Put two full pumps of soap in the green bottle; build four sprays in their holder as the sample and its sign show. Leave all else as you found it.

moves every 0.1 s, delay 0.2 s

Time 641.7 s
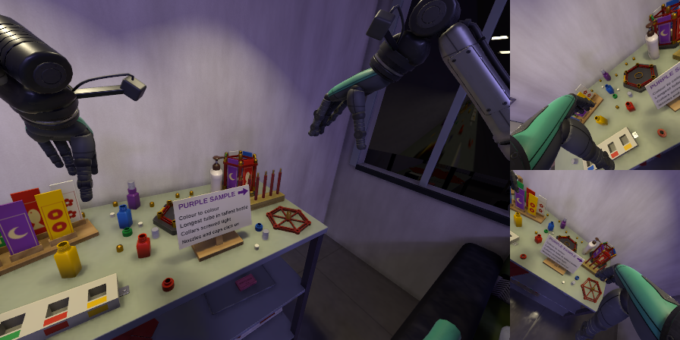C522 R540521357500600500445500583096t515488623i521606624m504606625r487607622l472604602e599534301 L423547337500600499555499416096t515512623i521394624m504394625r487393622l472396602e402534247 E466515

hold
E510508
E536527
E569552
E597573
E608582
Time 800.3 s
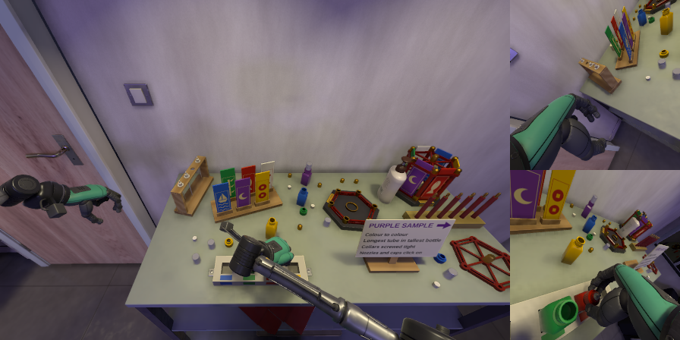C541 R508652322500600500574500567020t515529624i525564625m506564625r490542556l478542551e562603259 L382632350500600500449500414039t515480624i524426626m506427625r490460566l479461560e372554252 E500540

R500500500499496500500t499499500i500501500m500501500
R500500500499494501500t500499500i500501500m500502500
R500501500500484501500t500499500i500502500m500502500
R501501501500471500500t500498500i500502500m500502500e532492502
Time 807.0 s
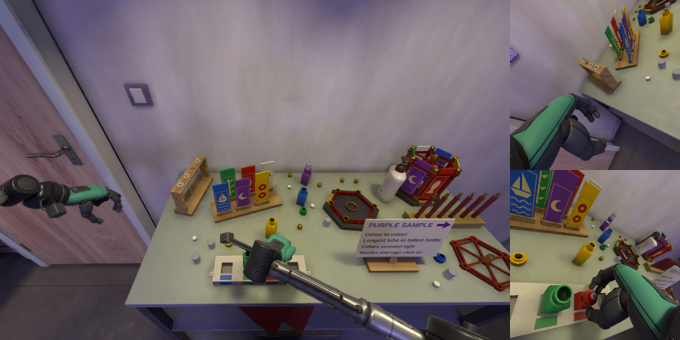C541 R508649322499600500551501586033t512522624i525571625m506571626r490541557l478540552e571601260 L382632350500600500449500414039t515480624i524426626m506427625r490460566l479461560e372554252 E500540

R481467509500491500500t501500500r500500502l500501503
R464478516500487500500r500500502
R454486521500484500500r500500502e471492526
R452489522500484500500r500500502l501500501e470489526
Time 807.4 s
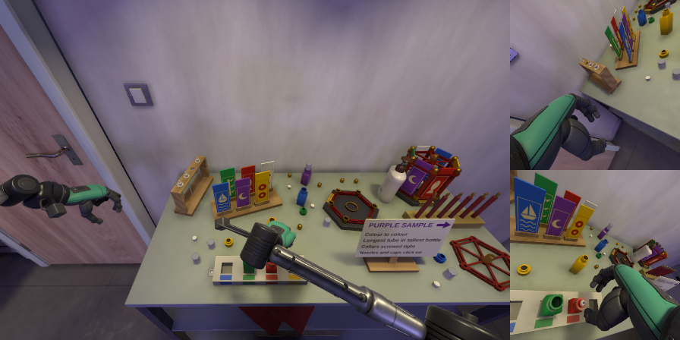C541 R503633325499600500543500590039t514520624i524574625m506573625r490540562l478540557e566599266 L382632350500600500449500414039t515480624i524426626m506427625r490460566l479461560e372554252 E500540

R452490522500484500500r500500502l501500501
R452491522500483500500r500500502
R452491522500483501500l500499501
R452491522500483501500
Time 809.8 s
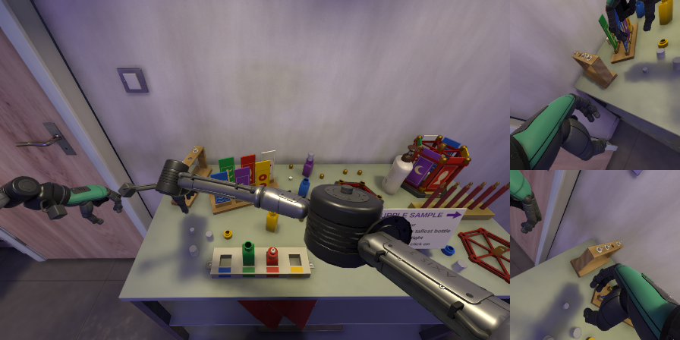C542 R442623351500600499473501596039t515520624i524574625m506573625r490540566l478539559e528566294 L382634348500600500449500414039t515480624i524426626m506427625r490460566l479461560e373561249 E500540

R500520500e502523504 L500520500e500525499
R500520500e502523504 L500520500e500525499
R500519500e502523504 L500519500e500524499
R500516500e503521505 L500516500e499523498
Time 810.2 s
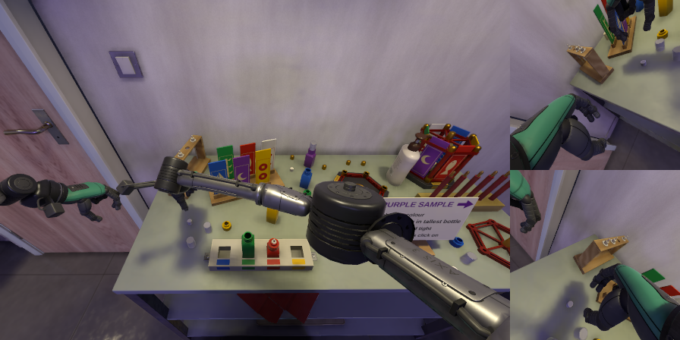C543 R442622349500600499473501596039t515520624i524574625m506573625r490540566l478539559e528566293 L382633345500600500449500414039t515480624i524426626m506427625r490460566l479461560e373562246 E500540

R500510500e503518507 L501511500e498520497
L500504500e500513497
Le501505498
hold
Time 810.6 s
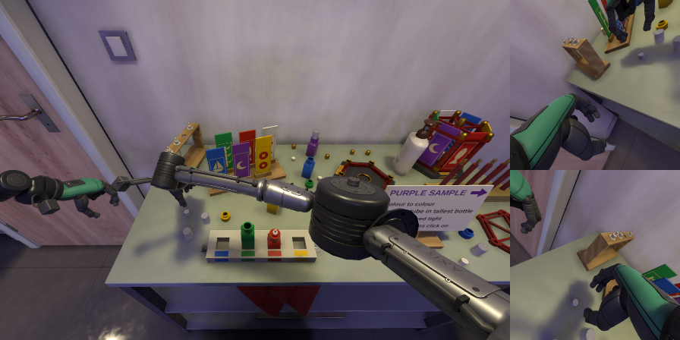C545 R442619346500600499473501596039t515520624i524574625m506573625r490540566l478539559e530564293 L382630343500600500449500414039t515480624i524426626m506427625r490460566l479461560e373560243 E500540

hold
hold
R500503500500495500500t500502500i500497500m500498500 L500501500
R499504500500490500500t500504500i500495500m500496500
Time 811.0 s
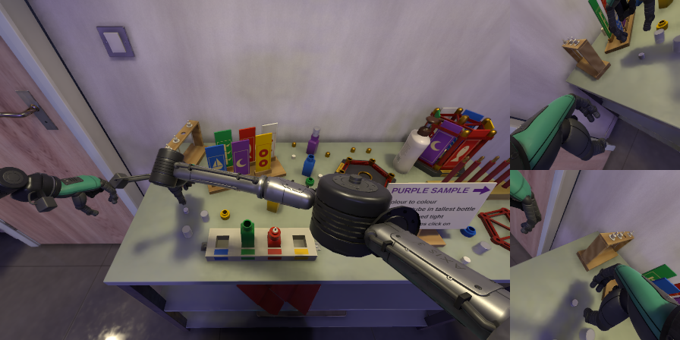C545 R442619346500600500473501596039t515520624i524574625m506573625r490540566l478539559e529563293 L382629343500600500449500414039t515480624i524426626m506427625r490460566l479461560e373561243 E500540

R499505500500487500500
R499506499500485500500t500500501i500499500m501500500
R499507499500483500500t501505499i500497499m500497499
R499507499500483501500t500500501i500499500m500499500
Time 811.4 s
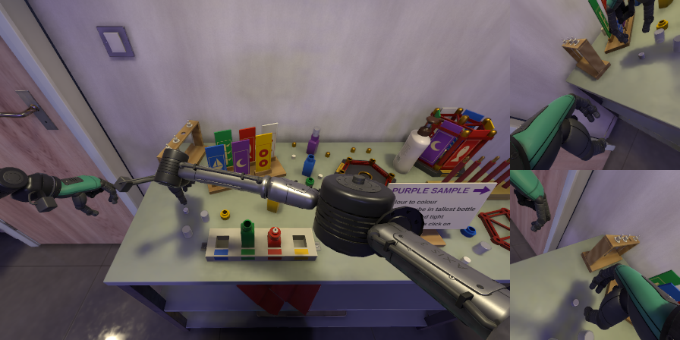C545 R442620346501600500459501591031t515523624i524569625m506570625r490540566l478539559e532564293 L382629343500600500449500414039t515480624i524426626m506427625r490460566l479461560e373561243 E500540

R499507500500483501500t501506499i500496500m500497500
R499507500500483500500t501514497i499493499m500494499r500500498l501501498
R499506499500484500500t500499500i500501500m500500501r500500501l501500500
R499507499500485501500t499496501m500502501r500500501
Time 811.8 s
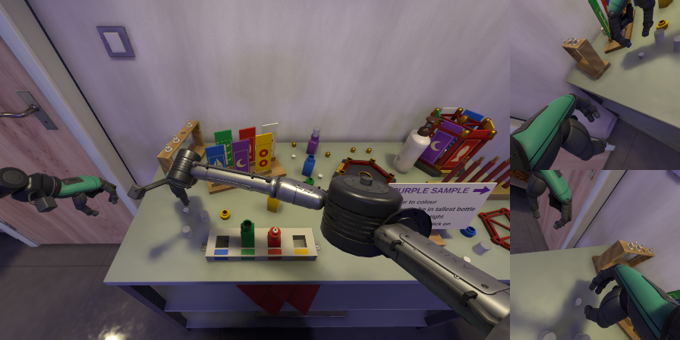C545 R441623346500600500437500578026t515526624i524567625m506568625r490540566l478539559e535565293 L382629343500600500449500414039t515480624i524426626m506427625r490460566l479461560e373561243 E500540

R499512499500490501500e500501499
R500515500500495500500
R500510500
Rt500499500
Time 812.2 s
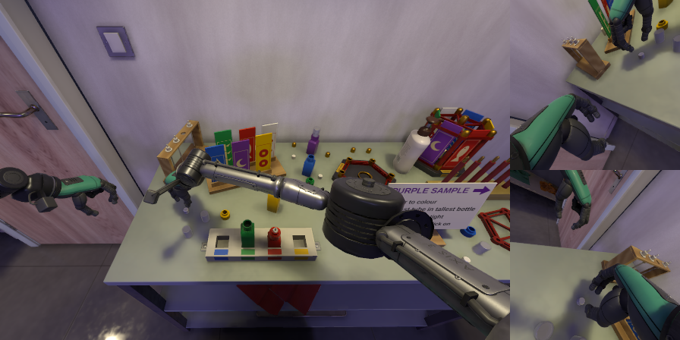C545 R441628346500600500424500565028t515526624i524568625m506569626r490540566l479539559e535566293 L382629343500600500449500414039t515480624i524426626m506427625r490460566l479461560e373561243 E500540

hold
hold
R500507498t501503500i500499500m500498500
R499514497t501511498i500495499m500494498r500500498l500500499
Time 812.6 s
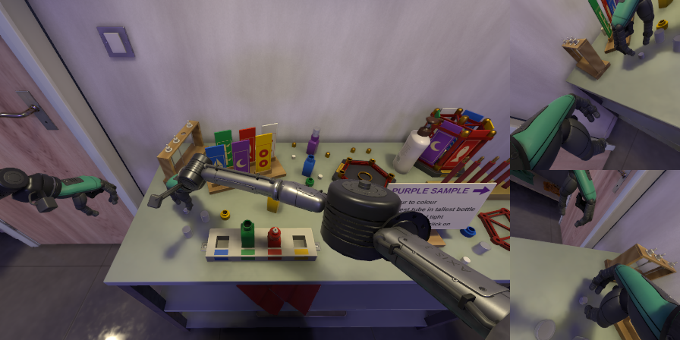C545 R441629346500600500423500564029t515525624i524569625m506569626r490540566l479539559e534566293 L382630343500600500449500414039t515480624i524426626m506427625r490460566l479461560e373561243 E500540

R499516497t500503500i500499500m500498500r499500500l499500500
R500513499t501511497i499494499m500494498r500500498l500500499
R500508500t500496501i500501501m500502501r500500501l500500501
hold
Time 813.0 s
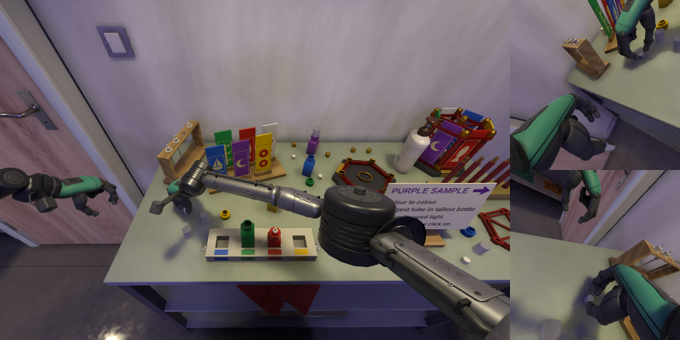C545 R441635345500600500424500564018t515532623i523566625m506565625r490540565l478539559e533569291 L382630343500600500449500414039t515480624i524426626m506427625r490460566l479461560e373561243 E500540

Rm500503501
hold
Rt500502500i500496500m500497500
R501500500t500505500i500494500m500495500
Ri500494500m500495500
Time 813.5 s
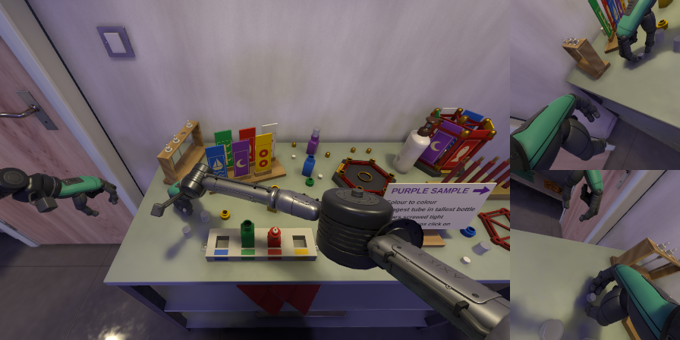C545 R441636345500600500424500564023t515528624i524566626m506566625r490540566l479539560e532569291 L382630343500600500449500414039t515480624i524426626m506427625r490460566l479461560e373561243 E500540

Rt500504500i500494500m500495500
Rt500504500i500494500m500495500
Rt500504500i500493500m500495500
Rt500499500i500499499m500495500
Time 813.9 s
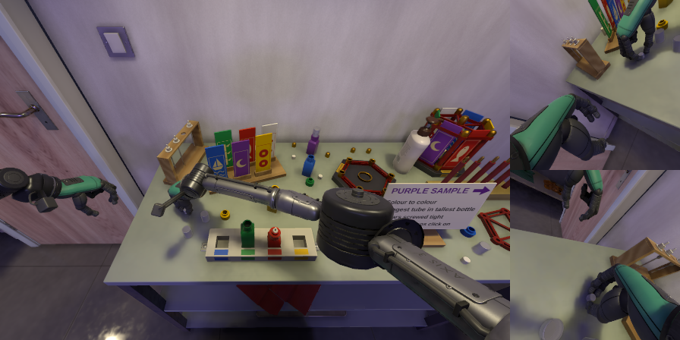C545 R441636345500600500424500564012t515533624i524559626m506560625r490540566l479539560e533569291 L382630343500600500449500414039t515480624i524426626m506427625r490460566l479461560e373561243 E500540

Rt500503499i499496498m500499499
Rt501508497i499495498m500498498r500500499l500500499
Rt501511497r500500497l501500497
Rt501508498i499496499
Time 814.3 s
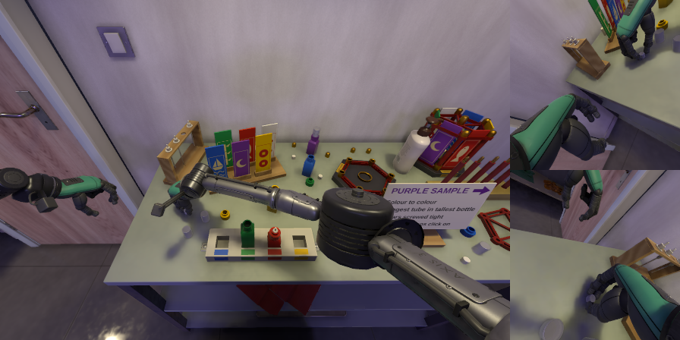C545 R441636345500600500424500564010t515532625i524557625m506557625r490540566l479539560e533569291 L382630343500600500449500414039t515480624i524426626m506427625r490460566l479461560e373561243 E500540

Rm500497499r500500497
Ri499495498r500500497l500500497
hold
Rt501508498r500500497
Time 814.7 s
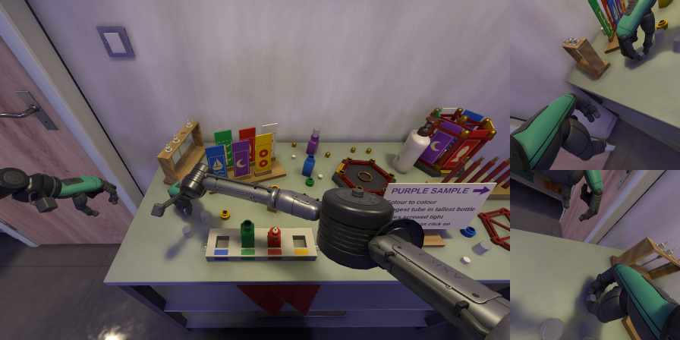C545 R441636345500600500424500564008t515534624i524557626m506558625r490540563l479539557e533569291 L382630343500600500449500414039t515480624i524426626m506427625r490460566l479461560e373561243 E500540

R500498500r500501498l500501498
R500487500500499500500r500501498
R501474500500498500500
R504466500500493501500t502509498r500501498l500501499
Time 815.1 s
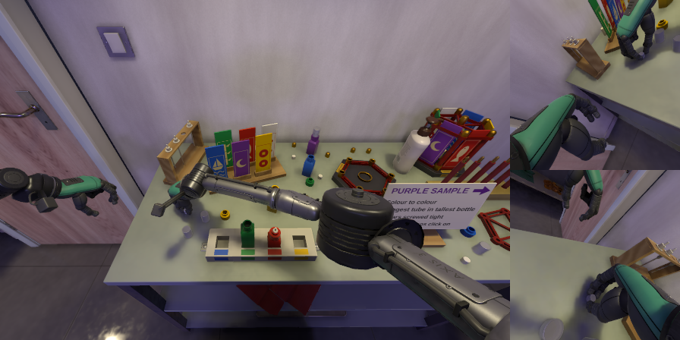C545 R441635345500600500423500564008t515534624i524556626m506558625r490540560l479540554e533569291 L382630343500600500449500414039t515480624i524426626m506427625r490460566l479461560e373561243 E500540

R509464501500488501500l500501499e519482513
R516471501500484500500m500496498l500501499e522483512
R522480502499482500500t502509497i498494498r499501499l500501499e523490508
R525486501499482500500r499501499e523495505
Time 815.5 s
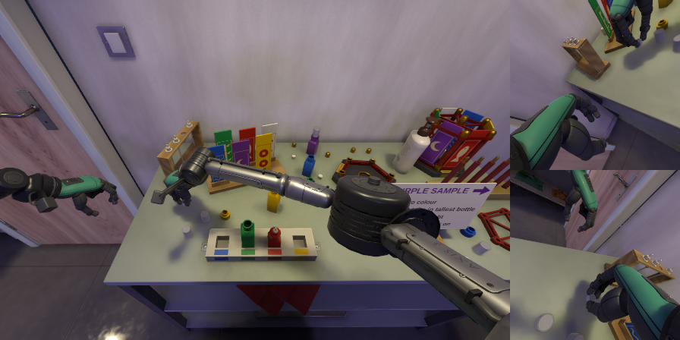C545 R443622345500600501416499554008t515534625i524557626m507558625r490541558l478541553e541562296 L382630343500600500449500414039t515480624i524426626m506427625r490460566l479461560e373561243 E500540

R525486501500482500500l500500499
R525487501500482500500r500501499
R525488499499481500500
R525488498499481500500
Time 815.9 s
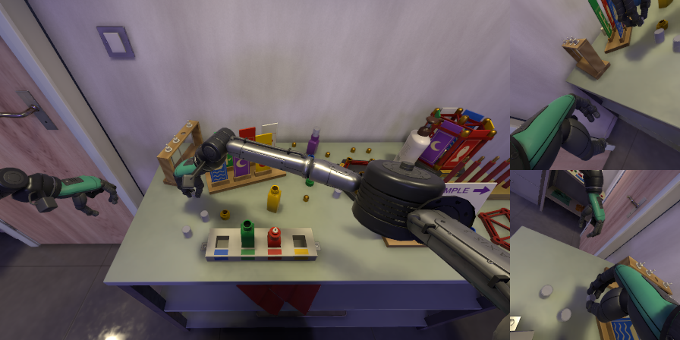C545 R454615345500600501405500530008t515534624i524557626m507557625r490542557l478542552e551561297 L382630343500600500449500414039t515480624i524426626m506427625r490460566l479461560e373561243 E500540

R524488497499481500500
R524489495500482500500
R525491494500482500500
R526492492499482500500
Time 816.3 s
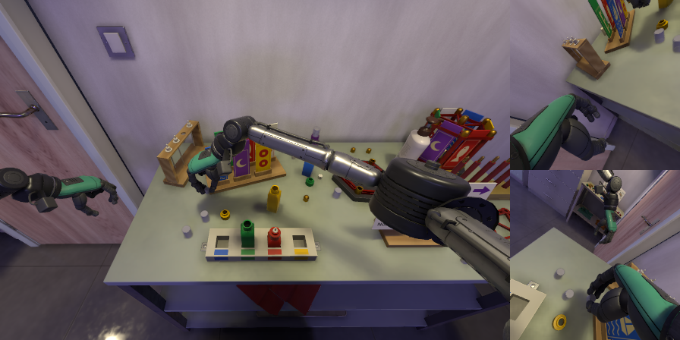C545 R464610344500600500400499503008t515534624i524557626m507557625r490543556l478541551e557560297 L382630343500600500449500414039t515480624i524426626m506427625r490460566l479461560e373561243 E500540

R525492491499481500500
R525492490500481500500
R525493490500482499500
R525494490499482499500e511494500
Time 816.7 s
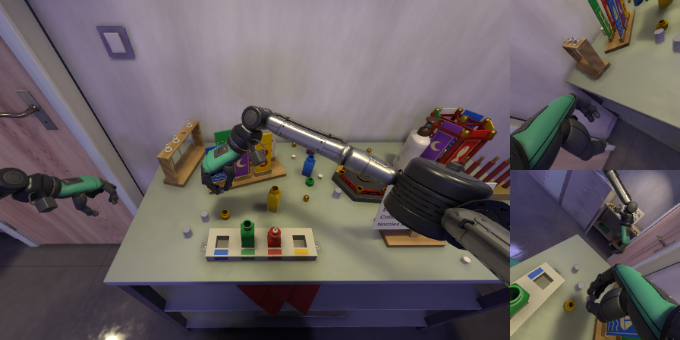C545 R475606341499600500403499475008t515534624i524557626m507557625r490543556l478541551e563560296 L382630343500600500449500414039t515480624i524426626m506427625r490460566l479461560e373561243 E500540

R524494489499482499500
R524494488500482500500
R524495487500482500500
R523497485499482499500
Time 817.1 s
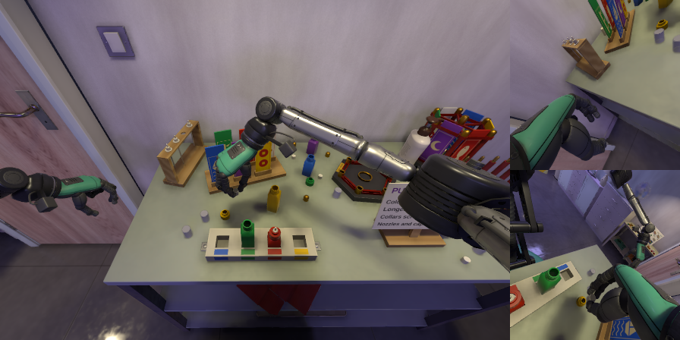C545 R486604336499600500413500451008t515534624i524557626m507557625r490543556l478541551e568558296 L382629343500600500449500414039t515480624i524426626m506427625r490460566l479461560e373561243 E500540

R521498484499482499500
R520499483500482500500
R520500482500482500500e511494498
R519501480500481499500e511493498
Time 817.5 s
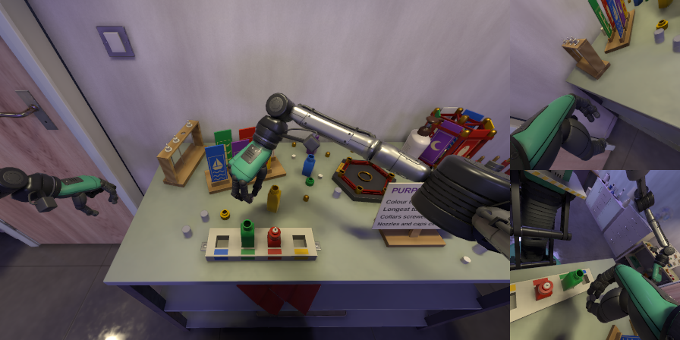C545 R495602330499600500429500429008t515534624i524557626m507557625r490543556l478541551e572558295 L382629343500600500449500414039t515480624i524426626m506427625r490460566l479461560e373561243 E500540

R519502480500482499500e510497498
R518503479499482499500e510501496
R516503481499483500500
R512509486500488500500
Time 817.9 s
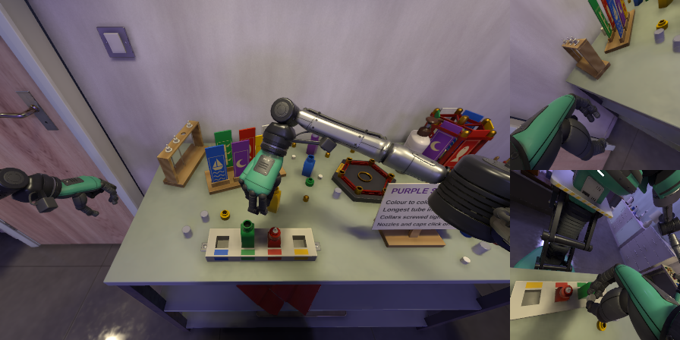C545 R503603321500600501451500413008t515534624i524557626m507557625r490543556l478541551e577557293 L382630343500600500449500414039t515480624i524426626m506427625r490460566l479461560e373561243 E500540

R507514491500493500500
R503510496
R501504499
hold
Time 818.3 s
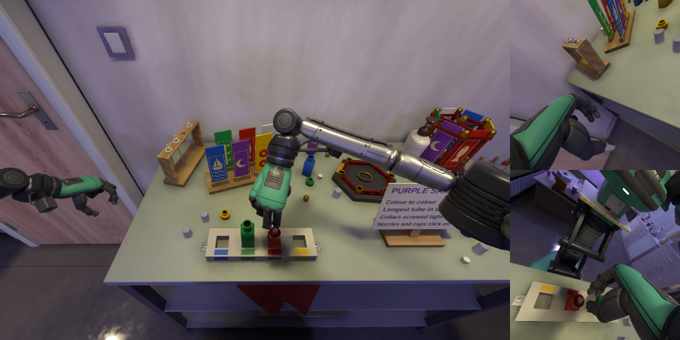C545 R508607316499600500466500406008t515534624i524557626m507557625r490543556l478541551e579559292 L382630343500600500449500414039t515480624i524426626m506427625r490460566l479461560e373561243 E500540

hold
hold
R501501500
R502504500499500499500
R503505500
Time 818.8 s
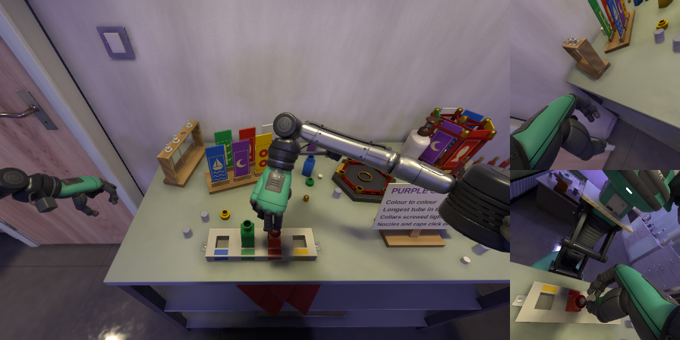C545 R508608316499600500466500406008t515534624i524557626m507557625r490543556l478541551e579559292 L382630343500600500449500414039t515480624i524426626m506427625r490460566l479461560e373561243 E500540

R502504500499500500500
R501504500
R500504499
R500503499i499495499
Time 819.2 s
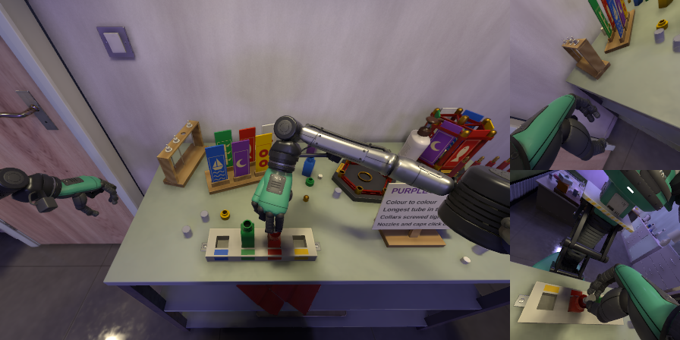C545 R509610316500600499466499406008t515534624i524557626m507557625r490543556l478541551e579560291 L382630343500600500449500414039t515480624i524426626m506427625r490460566l479461560e373561243 E500540

R500503500
R500503500
R500499500
hold
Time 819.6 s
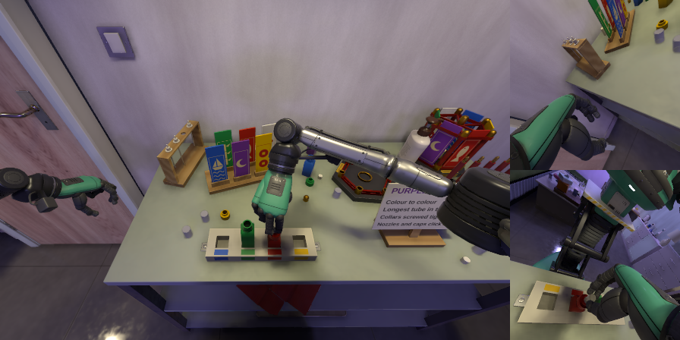C545 R509611316500600499466499406008t516534624i524557626m507557625r490543556l478541551e579560291 L382630343500600500449500414039t515480624i524426626m506427625r490460566l479461560e373561243 E500540

hold
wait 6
R500499499
R500498500
R500496500
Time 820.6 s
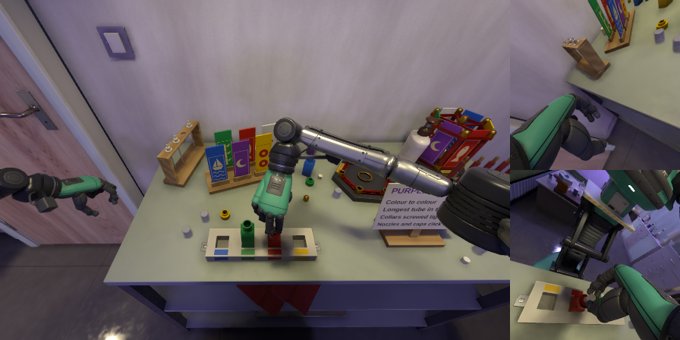C545 R509611316500600499466499406008t516534624i524557626m507557625r490543556l478541551e579560291 L382630343500600500449500414039t515480624i524426626m506427625r490460566l479461560e373561243 E500540

R500496500
hold
hold
hold
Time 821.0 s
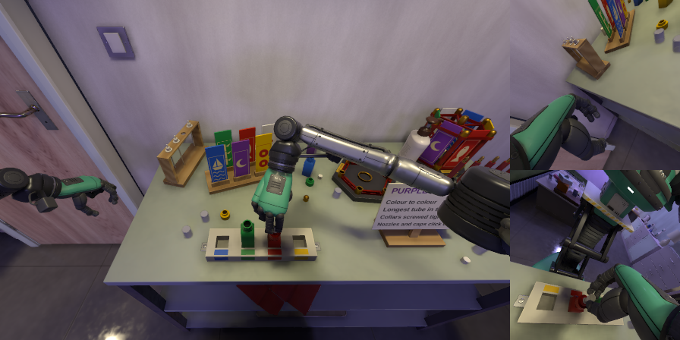C545 R509610316500600499466499406008t516534624i524557626m507557625r490543556l478541551e579560291 L382630343500600500449500414039t515480624i524426626m506427625r490460566l479461560e373561243 E500540

R500500500499500499500
R499500500496500497500
R499500501496500497500
R499501501498500498500
R500502500499500499500
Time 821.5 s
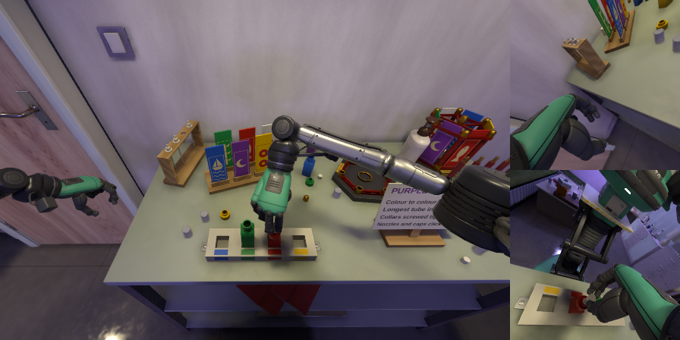C545 R509610316503600495466496406008t516534624i524557626m507557625r490543556l478541551e577560292 L382630343500600500449500414039t515480624i524426626m506427625r490460566l479461560e373561243 E500540

R500503499
R500504499
R500503500
R500500500t500509497i499494497m499497499
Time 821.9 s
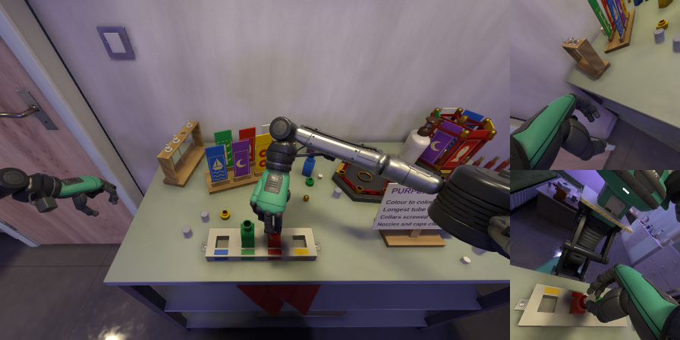C545 R509611316504600494466496406008t516534624i524557626m507557625r490543556l478541551e576560293 L382630343500600500449500414039t515480624i524426626m506427625r490460566l479461560e373561243 E500540

hold
hold
hold
hold
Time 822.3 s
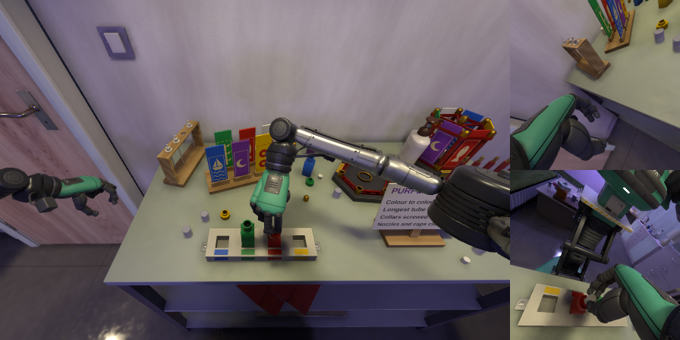C545 R509611316504600494466496406008t515534624i524557625m506558625r490543556l478541551e576560293 L382630343500600500449500414039t515480624i524426626m506427625r490460566l479461560e373561243 E500540

hold
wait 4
R500498500
R500497500
R500496500
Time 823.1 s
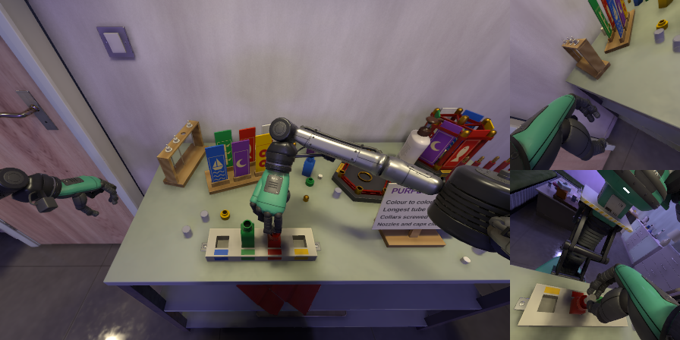C545 R509611316504600494466496406007t515534624i524556625m506558625r490543556l478541551e576560293 L382630343500600500449500414039t515480624i524426626m506427625r490460566l479461560e373561243 E500540

Rt502509498i499495499
R500498500
hold
hold
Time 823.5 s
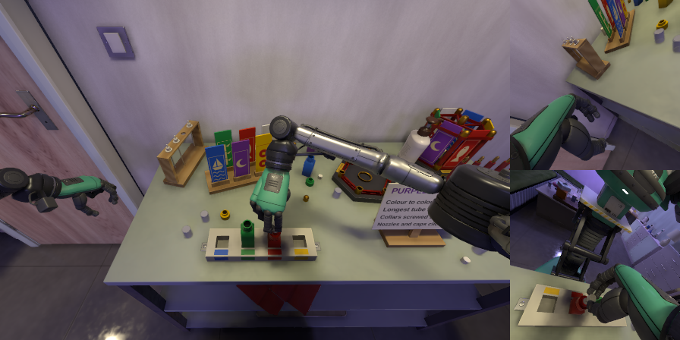C545 R509610316504600494466496406008t515535624i525557626m506558625r490543556l478541551e576560293 L382630343500600500449500414039t515480624i524426626m506427625r490460566l479461560e373561243 E500540

hold
R501499499501500501500
R502499499502500504500
R502501500502500505500
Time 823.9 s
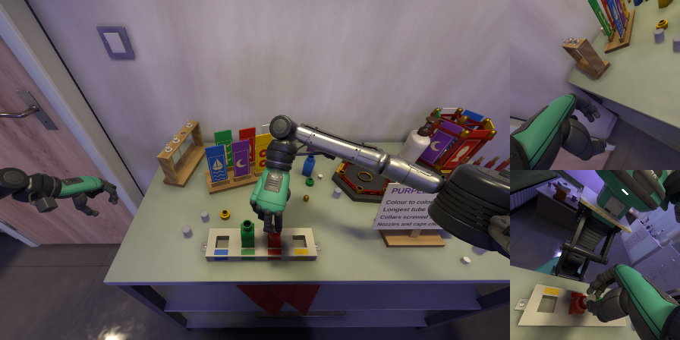C545 R509610316504600494466496406007t515535624i525557626m506558625r490543556l478541551e577560293 L382630343500600500449500414039t515480624i524426626m506427625r490460566l479461560e373561243 E500540

R501502500t502508498i498493498
R500503500
R500503500
R500503500
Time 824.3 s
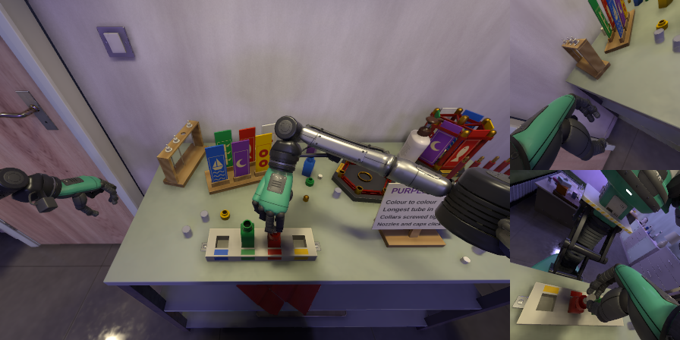C545 R509610316499600496466496406007t515535624i525557626m506558625r490543556l478541551e579561291 L382630343500600500449500414039t515480624i524426626m506427625r490460566l479461560e373561243 E500540

R500503500
R500504499
R500499500
hold
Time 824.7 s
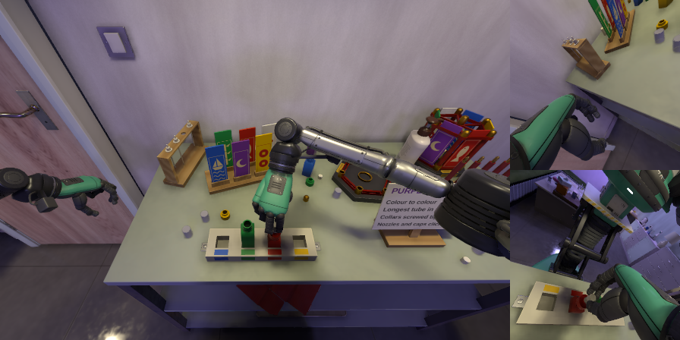C545 R509611316499600496466496406007t515534624i524556626m506557625r490543556l478541551e579561291 L382630343500600500449500414039t515480624i524426626m506427625r490460566l479461560e373561243 E500540

R500499500t503510497
hold
hold
hold
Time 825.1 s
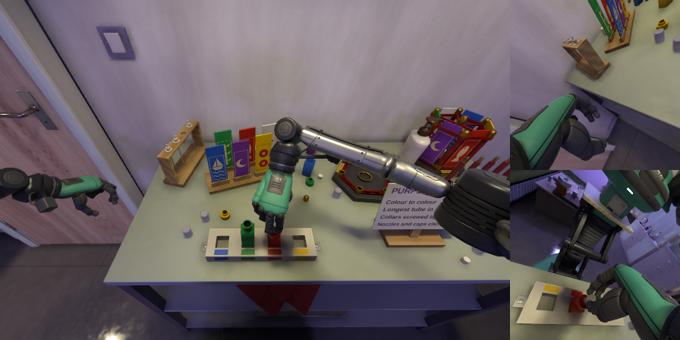C545 R509611316499600496466496406007t515534624i524556626m506557625r490543556l478541551e579561291 L382630343500600500449500414039t515480624i524426626m506427625r490460566l479461560e373561243 E500540

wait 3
Rt501505499i499497499m500499500
Rt499500500i500499500m500499500
Rt500499500i500501500m500501500
Rt500498500i500502500m500502500
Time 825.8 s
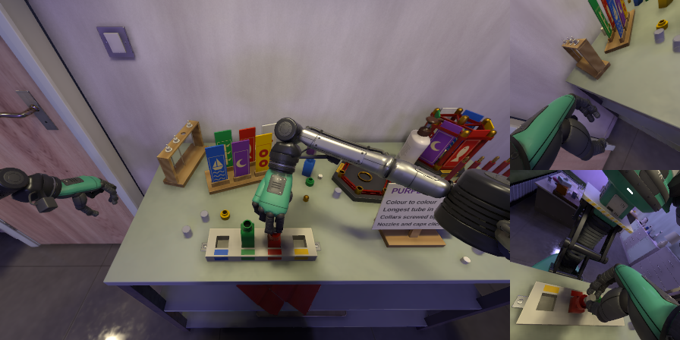C545 R509611316499600496466496406008t515534624i524557626m506558625r490543556l478541551e579561291 L382630343500600500449500414039t515480624i524426626m506427625r490460566l479461560e373561243 E500540

Rt501498500i500503500m500503500
Rt501497500i500503500m500503500
Rt500495500i499508500m500506500r500499502l500499501
Rt500497500i499507499r500497504l501498505
